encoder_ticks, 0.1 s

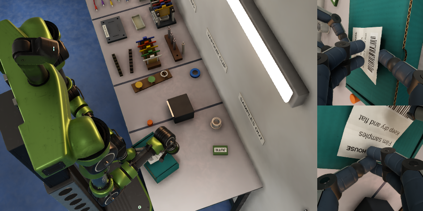R joints -16 -12 105 -11 -83 -109, 366 -95 943, -19 41 -89, -56 70 44, 0, tips 0 -1 142, 12 4 146, -12 5 146. L joints -74 -14 104 -5 -75 71, 279 -106 959, 75 -20 -63, -66 -10 -75, 15, tips 0 17 146, 12 -15 147, -12 -14 147. Torso joints 825. Base. Camera 113 -737 2707, 18 43 -88, 89 -46 -5
1864,1909,3245,1923,1099,811,0,0,-1,142,12,4,146,-12,5,146,1204,1886,3227,1988,1195,2857,15,0,17,146,12,-15,147,-12,-14,147,825,0,0,2048

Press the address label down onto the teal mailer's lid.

1863,1909,3227,1922,1116,815,0,0,-5,143,12,4,146,-12,7,147,1205,1887,3227,1989,1195,2856,16,0,18,145,12,-15,147,-12,-14,147,825,0,0,2048
